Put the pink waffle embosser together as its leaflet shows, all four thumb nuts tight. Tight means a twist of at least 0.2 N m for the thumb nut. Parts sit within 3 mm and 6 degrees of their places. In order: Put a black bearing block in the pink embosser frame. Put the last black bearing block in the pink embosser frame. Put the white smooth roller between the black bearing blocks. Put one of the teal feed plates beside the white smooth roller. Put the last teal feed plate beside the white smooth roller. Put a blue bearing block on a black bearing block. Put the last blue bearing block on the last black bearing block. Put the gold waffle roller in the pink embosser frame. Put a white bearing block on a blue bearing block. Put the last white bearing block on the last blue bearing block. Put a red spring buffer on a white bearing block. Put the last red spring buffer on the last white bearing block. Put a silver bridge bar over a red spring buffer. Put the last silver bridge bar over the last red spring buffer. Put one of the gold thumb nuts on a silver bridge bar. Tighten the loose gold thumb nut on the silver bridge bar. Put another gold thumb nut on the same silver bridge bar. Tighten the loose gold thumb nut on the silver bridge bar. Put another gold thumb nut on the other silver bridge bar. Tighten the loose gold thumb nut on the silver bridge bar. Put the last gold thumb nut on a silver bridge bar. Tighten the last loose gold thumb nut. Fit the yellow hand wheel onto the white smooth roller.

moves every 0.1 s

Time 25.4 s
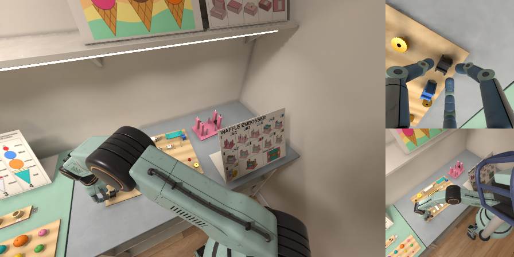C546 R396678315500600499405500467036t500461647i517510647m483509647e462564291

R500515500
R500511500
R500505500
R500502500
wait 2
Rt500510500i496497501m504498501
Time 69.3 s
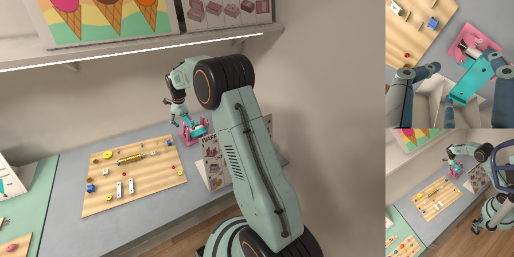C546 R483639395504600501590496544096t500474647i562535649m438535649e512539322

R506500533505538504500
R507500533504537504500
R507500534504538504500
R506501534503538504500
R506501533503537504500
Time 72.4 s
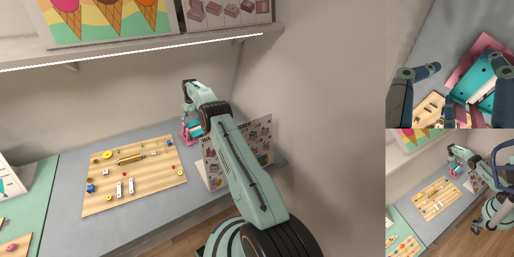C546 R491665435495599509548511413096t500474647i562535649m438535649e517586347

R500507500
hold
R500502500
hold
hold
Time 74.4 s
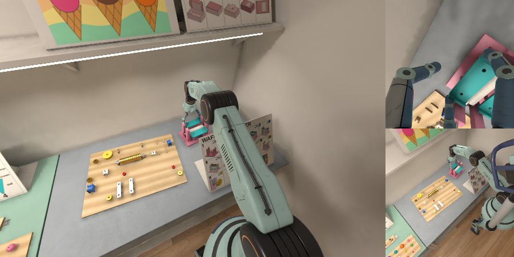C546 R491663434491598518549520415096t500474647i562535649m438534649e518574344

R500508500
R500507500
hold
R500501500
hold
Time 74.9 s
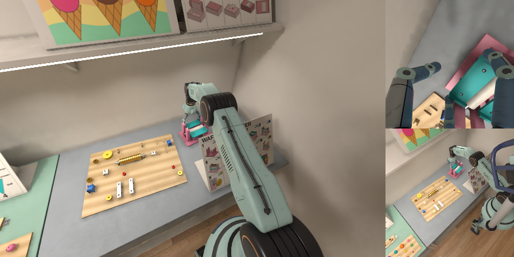C546 R491666434490598517549519415096t500474647i562535649m438534649e518576345

hold
Ri501500501m499500501
Ri499499501m501499501
Ri498499502m502499502
Ri498500502m502500502
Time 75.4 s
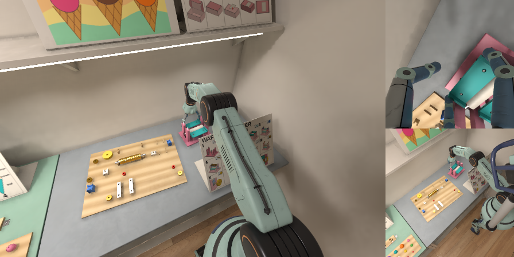C546 R491666434491598517549519415097t500474647i563535650m436534649e518576345

Ri498501501m502501501
Ri501504500m499504500
hold
hold
Ri502500499m497500499
Rm498499499
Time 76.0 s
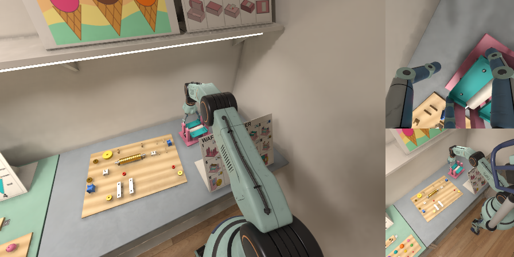C546 R491666434491598517549519415102t500474647i565539650m435538650e518576345

hold
Ri503501498m498501498
R500499501m499502498
R498492503i503502498
R497483506i501501499
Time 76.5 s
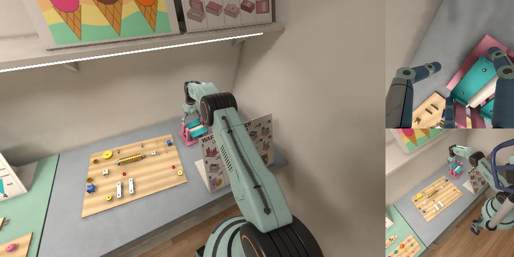C546 R491665435491598517549519415105t500474647i568539648m433538647e518576345

R497470505i500500499
R499461501
R500456500
R500459500m500501500
R500469500499501500500
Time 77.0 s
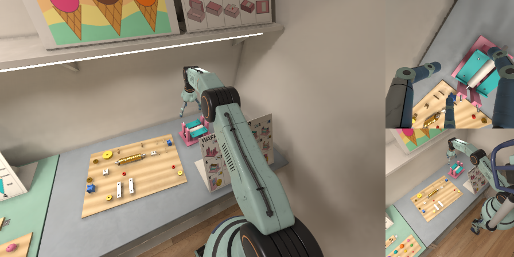C546 R490643436490598517548520415105t500474647i568539647m432539647e518570343

R500478500
R500489500
hold
hold
hold
B500503500
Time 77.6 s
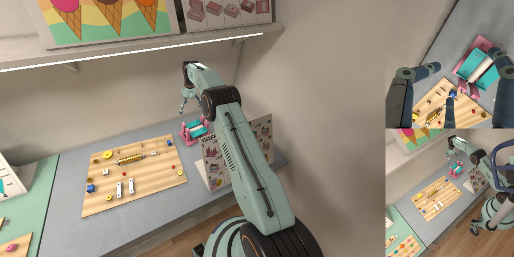C546 R490639436491598517548519414106t500474647i568539647m432539647e518569343

B500509501
B500517501
B500522501
B500521501
B500514501
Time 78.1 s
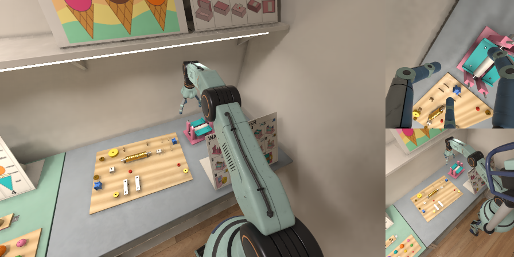C546 R491639436491598517548519414106t500474647i568539647m432539647e519569343

hold
hold
hold
hold
hold
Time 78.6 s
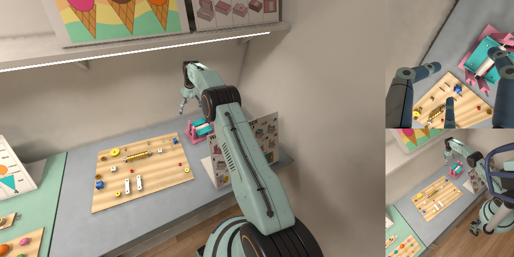C546 R490639436491598517548519414106t500474647i568539647m432539647e518569342

hold
hold
Rt500492500i499499499m501499499
Rt500491500i491495503m508495503
Rt500490500i489494503m511494503
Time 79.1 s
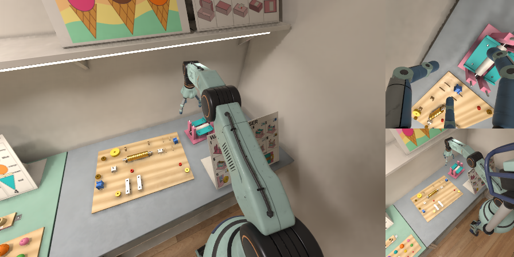C546 R490639436491598517548519414106t500468647i566538647m434538647e518569343

Rt500493500i489494503m511494503
Ri489494502m511494502
Ri489494502m511493502
Ri489494501m511493501
Ri489494501m511493501
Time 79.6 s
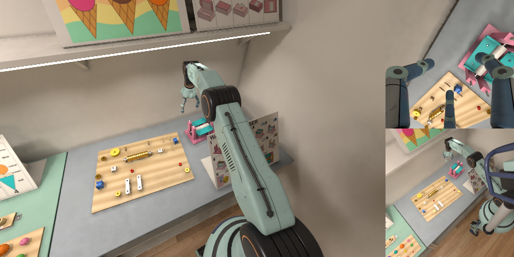C546 R490639436491598517548519414085t500461647i549528651m451528651e518569343

Ri489494500m511494500
Ri489494500m511494500
Ri489494499m511494499
Ri490494499m511494499
R499500498500498500500i484490497m516490497
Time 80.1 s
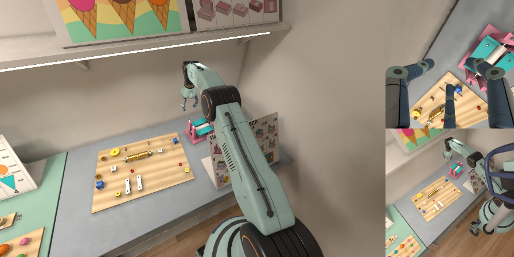C546 R490639436491598517548519414061t500461647i533520650m467519651e518569343

R496500491500489498500i485491497m515491497
R492500482500479495500i487492497m513493497
R488499474499471494500m507496498
R486499469498466493500
R486500469498464493500
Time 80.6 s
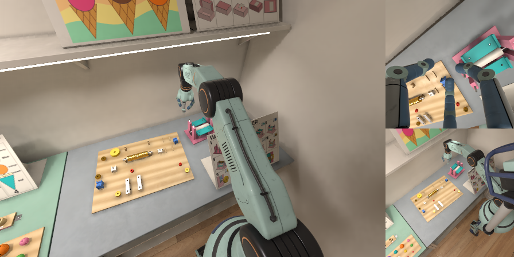C546 R486639425493599512580513441036t500461647i517510647m483510647e516559337

R485500468498463494500
R486500468498463494500
R486500469497463495500
R486501469496463495500
R486504469496464496500
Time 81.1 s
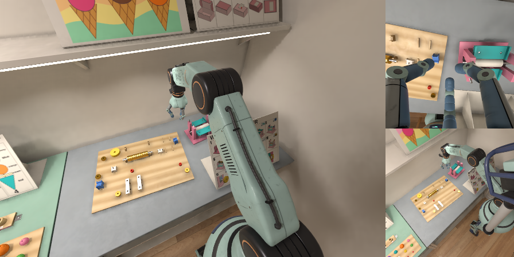C546 R479639410497600505600503500036t500461647i517510647m483510647e511549330

R487514472497468497500
R490524477497474498500
R494531486498484499500
R498532496499494500500
R500532500
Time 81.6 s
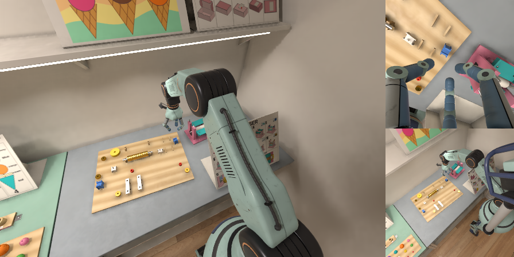C546 R473651398500600501589500545036t500461647i517510647m483510647e507551329

R500533500
R500533500
R500531500
R501525500
R501518500
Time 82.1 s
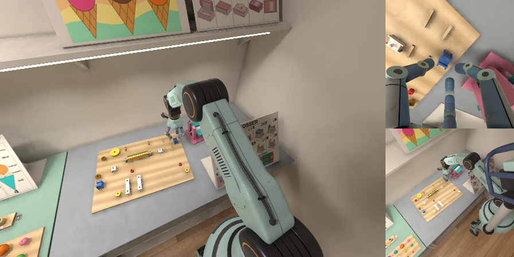C546 R473669398500600500589500545036t500461647i517510647m483510647e505559333

R500510499
hold
R500500500
hold
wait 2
R500509500
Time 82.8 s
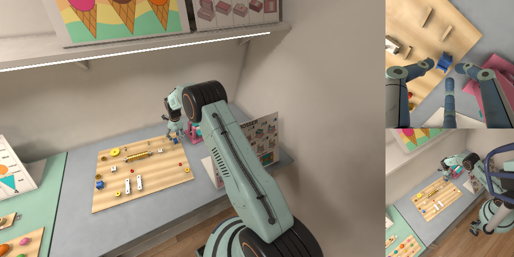C546 R473671398500600500589500545036t500461647i517510647m483510647e505560334

R500517500499501499500
R501518500
R500513500
R500507500
hold
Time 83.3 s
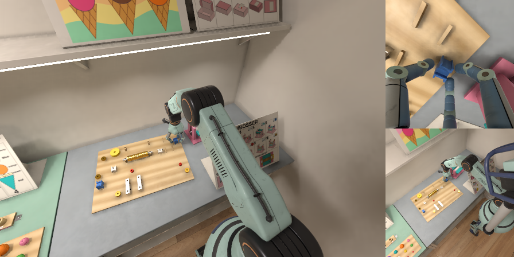C546 R473679398501600499590500544036t500461647i517510647m483510647e504565336

hold
Rt500509500i496498500m504498500
Rt500508501i495497500m505497500
Rt500509501i495497500m505497500
Rt500508500i494497499m506497499
Ri493496498m507496498
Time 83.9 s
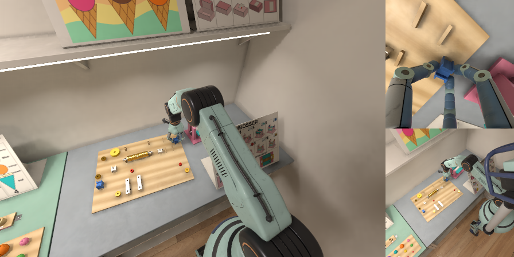C546 R473679398501600499590500544022t500470648i512507647m488507647e504565336

Rt500509498i493496497m507496497
Rt500512496i494495497m506495497
Rt500515494i497496498m503496498
Rt500516494i498495499m501496499
Rt500516494i499495499m500495499
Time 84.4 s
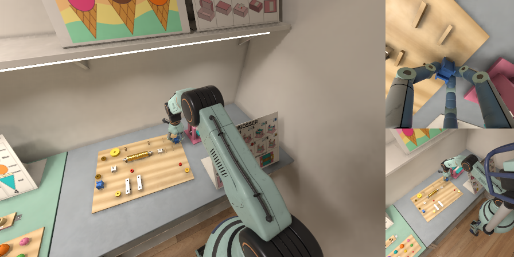C546 R473679398501600499590500544017t500474647i508508647m492508647e504565336

Rt500515494i500494499
hold
R500499500
R500493500
R500485500
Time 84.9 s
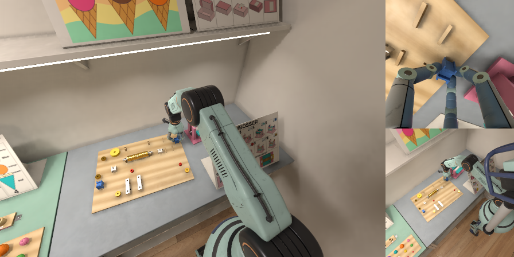C546 R473678398501600499590500544018t500475647i509509648m491509647e504565335

R500476500
R500471500
R500475500
R500483500500500500500
R500492500
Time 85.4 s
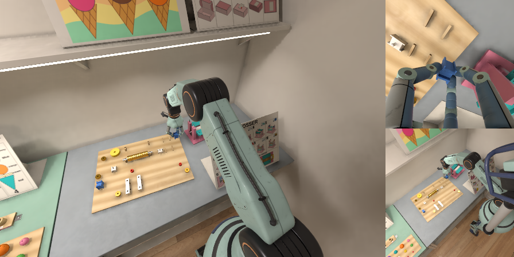C546 R473665398500600500590500545018t500475647i509509648m491509647e505557332

hold
hold
R500485501
R500468501
R500456500
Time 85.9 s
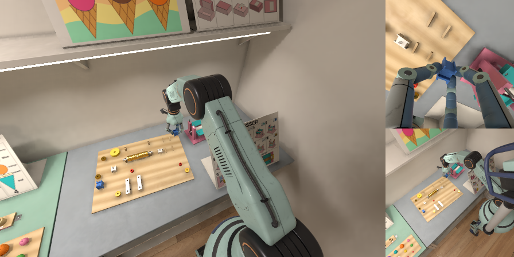C546 R474658398500600500590500545018t500475647i509509648m491509647e506554330

R501453501
R509453506
R521459512500500499500
R537475520500499499500
R550491527501499498500
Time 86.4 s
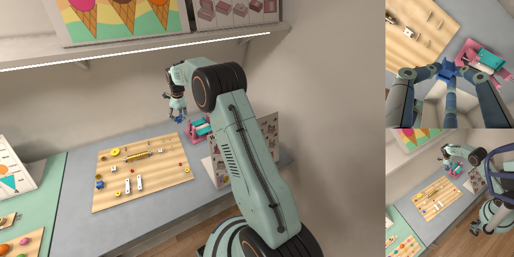C546 R482636403501600500589499545018t500475647i509509648m491509647e513545328

R556499531501499498500
R556500532501499498500
R556500531501499498500
R555501530501499498500
R553505529502499499500
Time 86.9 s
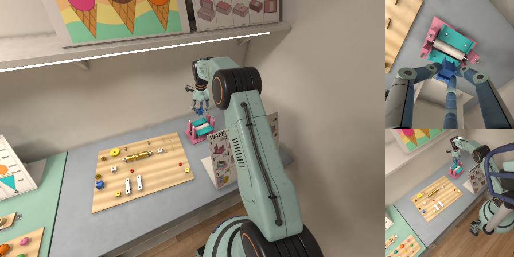C546 R513636419504600502588496547018t500476647i509509648m491509647e526552336

R548511526502499499500
R533520518501499499500
R517527510
R506526504
R501519500501500499500
